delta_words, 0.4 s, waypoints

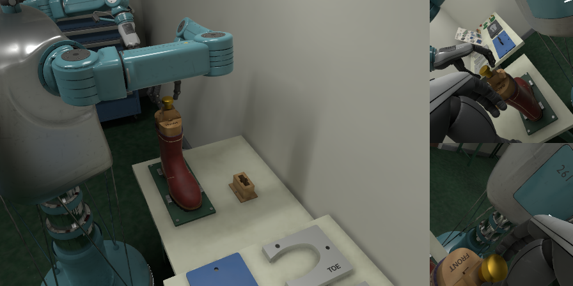R -147 579 963, -1 100 0, -81 -1 -59, 45, tips 15 17 124, 21 77 126, 4 77 125. L -287 543 1145, 1 100 0, -56 0 83, 48, tips 15 -16 125, 21 -79 125, 4 -78 125. Base. Camera 924, 1 62 79, 100 -1 0

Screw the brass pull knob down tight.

R right 1 ccw 49 tipright 1 close 8t500505500i500496500m500495500 L right 0 open 1t500500500i500499500m500500500 B500500500
